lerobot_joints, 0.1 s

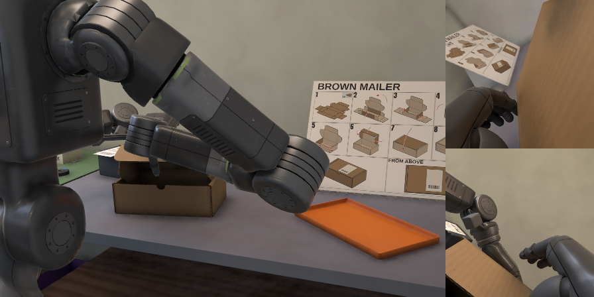R joints 34 41 -78 135 -32 -62 74, 377 -16 159, 61 30 -73, 66 33 68, 96, tips 15 -11 123, 21 104 125, 4 107 125, -13 107 122, -28 104 102. L joints 42 19 -43 71 84 -55 -53, 532 12 49, 6 -35 -94, -31 88 -35, 80, tips 15 1 124, 21 -94 125, 4 -94 125, -13 -95 122, -27 -94 107. Torso joints 335. Base. Camera -586 -718 427, 85 47 -22, 48 -88 -4
{"right_j1.pos": 33.8, "right_j2.pos": 40.7, "right_j3.pos": -77.7, "right_j4.pos": 135.4, "right_j5.pos": -32.2, "right_j6.pos": -62.0, "right_j7.pos": 73.6, "right_grip.pos": 100, "right_thumb_x.pos": 15.0, "right_thumb_y.pos": -10.9, "right_thumb_z.pos": 123.4, "right_index_x.pos": 21.0, "right_index_y.pos": 103.7, "right_index_z.pos": 124.9, "right_middle_x.pos": 4.4, "right_middle_y.pos": 106.5, "right_middle_z.pos": 125.4, "right_ring_x.pos": -12.7, "right_ring_y.pos": 106.6, "right_ring_z.pos": 121.8, "right_little_x.pos": -27.8, "right_little_y.pos": 104.2, "right_little_z.pos": 102.0, "left_j1.pos": 42.3, "left_j2.pos": 19.4, "left_j3.pos": -43.2, "left_j4.pos": 71.3, "left_j5.pos": 84.3, "left_j6.pos": -54.8, "left_j7.pos": -53.0, "left_grip.pos": 83, "left_thumb_x.pos": 15.1, "left_thumb_y.pos": 0.5, "left_thumb_z.pos": 124.5, "left_index_x.pos": 21.4, "left_index_y.pos": -94.2, "left_index_z.pos": 125.4, "left_middle_x.pos": 3.7, "left_middle_y.pos": -93.8, "left_middle_z.pos": 125.3, "left_ring_x.pos": -12.6, "left_ring_y.pos": -95.1, "left_ring_z.pos": 121.7, "left_little_x.pos": -27.3, "left_little_y.pos": -94.0, "left_little_z.pos": 107.4, "t1.pos": 335.1, "forward.pos": 0.0, "left.pos": 0.0, "turn_left.pos": 0.0}

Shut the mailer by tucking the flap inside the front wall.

{"right_j1.pos": 38.4, "right_j2.pos": 43.5, "right_j3.pos": -77.3, "right_j4.pos": 138.7, "right_j5.pos": -21.3, "right_j6.pos": -60.3, "right_j7.pos": 70.1, "right_grip.pos": 100, "right_thumb_x.pos": 15.0, "right_thumb_y.pos": -11.9, "right_thumb_z.pos": 123.5, "right_index_x.pos": 21.2, "right_index_y.pos": 105.8, "right_index_z.pos": 124.0, "right_middle_x.pos": 4.3, "right_middle_y.pos": 106.7, "right_middle_z.pos": 125.4, "right_ring_x.pos": -12.7, "right_ring_y.pos": 107.2, "right_ring_z.pos": 121.9, "right_little_x.pos": -28.6, "right_little_y.pos": 103.9, "right_little_z.pos": 102.5, "left_j1.pos": 42.3, "left_j2.pos": 19.4, "left_j3.pos": -43.2, "left_j4.pos": 71.3, "left_j5.pos": 84.3, "left_j6.pos": -54.8, "left_j7.pos": -53.0, "left_grip.pos": 83, "left_thumb_x.pos": 14.8, "left_thumb_y.pos": 0.4, "left_thumb_z.pos": 124.5, "left_index_x.pos": 21.5, "left_index_y.pos": -94.1, "left_index_z.pos": 125.4, "left_middle_x.pos": 3.7, "left_middle_y.pos": -93.9, "left_middle_z.pos": 125.3, "left_ring_x.pos": -12.5, "left_ring_y.pos": -95.3, "left_ring_z.pos": 121.7, "left_little_x.pos": -27.7, "left_little_y.pos": -94.6, "left_little_z.pos": 106.8, "t1.pos": 335.1, "forward.pos": 0.1, "left.pos": 0.1, "turn_left.pos": 0.0}
